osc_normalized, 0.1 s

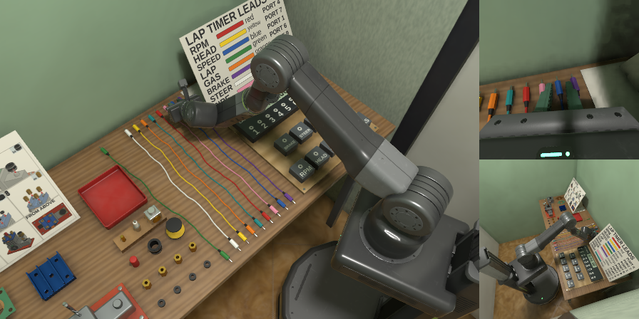R 835 -161 19, 73 -40 -56, -48 -88 0, 23. Base. Camera 235 557 1042, 24 -50 -83, -89 -45 1

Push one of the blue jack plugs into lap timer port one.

[0.000, 0.000, -0.008, 0.000, 0.000, 0.000, 0.58, 0.000, 0.000, 0.000]
